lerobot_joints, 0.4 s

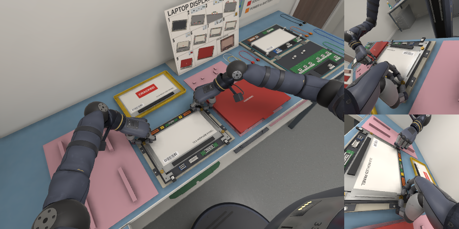R joints 45 45 -51 97 77 -59 -26, 545 -160 2, 3 5 -100, 48 87 6, 4, tips 17 32 106, 18 60 108, 7 43 70, -10 41 62, -22 39 56. L joints 75 27 -86 59 120 -82 -96, 555 117 3, -3 -4 -100, 54 84 -5, 5, tips 18 -32 107, 18 -59 108, 6 -45 63, -10 -43 56, -22 -42 51. Torso joints 643. Base. Camera 216 185 634, 50 -30 -82, -57 -82 -5
{"right_j1.pos": 45.1, "right_j2.pos": 45.4, "right_j3.pos": -51.2, "right_j4.pos": 96.6, "right_j5.pos": 77.3, "right_j6.pos": -59.3, "right_j7.pos": -25.9, "right_grip.pos": 5, "right_thumb_x.pos": 17.1, "right_thumb_y.pos": 32.3, "right_thumb_z.pos": 106.0, "right_index_x.pos": 18.4, "right_index_y.pos": 60.0, "right_index_z.pos": 108.1, "right_middle_x.pos": 6.6, "right_middle_y.pos": 43.3, "right_middle_z.pos": 69.6, "right_ring_x.pos": -9.8, "right_ring_y.pos": 41.2, "right_ring_z.pos": 62.3, "right_little_x.pos": -21.7, "right_little_y.pos": 39.3, "right_little_z.pos": 56.3, "left_j1.pos": 74.5, "left_j2.pos": 26.5, "left_j3.pos": -86.4, "left_j4.pos": 59.2, "left_j5.pos": 120.2, "left_j6.pos": -82.4, "left_j7.pos": -96.3, "left_grip.pos": 6, "left_thumb_x.pos": 18.1, "left_thumb_y.pos": -31.5, "left_thumb_z.pos": 106.5, "left_index_x.pos": 18.2, "left_index_y.pos": -59.4, "left_index_z.pos": 108.1, "left_middle_x.pos": 6.1, "left_middle_y.pos": -44.6, "left_middle_z.pos": 62.8, "left_ring_x.pos": -10.0, "left_ring_y.pos": -43.0, "left_ring_z.pos": 56.0, "left_little_x.pos": -21.6, "left_little_y.pos": -41.6, "left_little_z.pos": 51.3, "t1.pos": 643.3, "forward.pos": 0.0, "left.pos": 0.0, "turn_left.pos": 0.0}

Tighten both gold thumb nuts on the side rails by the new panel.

{"right_j1.pos": 55.1, "right_j2.pos": 34.8, "right_j3.pos": -53.9, "right_j4.pos": 73.3, "right_j5.pos": 98.5, "right_j6.pos": -84.1, "right_j7.pos": -76.0, "right_grip.pos": 5, "right_thumb_x.pos": 17.2, "right_thumb_y.pos": 32.1, "right_thumb_z.pos": 106.1, "right_index_x.pos": 17.9, "right_index_y.pos": 61.1, "right_index_z.pos": 108.1, "right_middle_x.pos": 6.6, "right_middle_y.pos": 43.3, "right_middle_z.pos": 73.2, "right_ring_x.pos": -9.8, "right_ring_y.pos": 41.2, "right_ring_z.pos": 64.3, "right_little_x.pos": -21.7, "right_little_y.pos": 39.3, "right_little_z.pos": 58.3, "left_j1.pos": 74.7, "left_j2.pos": 42.1, "left_j3.pos": -91.1, "left_j4.pos": 85.2, "left_j5.pos": 109.9, "left_j6.pos": -47.5, "left_j7.pos": -50.6, "left_grip.pos": 5, "left_thumb_x.pos": 18.1, "left_thumb_y.pos": -32.2, "left_thumb_z.pos": 106.5, "left_index_x.pos": 18.2, "left_index_y.pos": -60.9, "left_index_z.pos": 108.1, "left_middle_x.pos": 6.1, "left_middle_y.pos": -42.4, "left_middle_z.pos": 70.7, "left_ring_x.pos": -10.0, "left_ring_y.pos": -40.8, "left_ring_z.pos": 60.7, "left_little_x.pos": -21.6, "left_little_y.pos": -40.0, "left_little_z.pos": 56.0, "t1.pos": 643.0, "forward.pos": -0.1, "left.pos": 0.0, "turn_left.pos": 0.0}
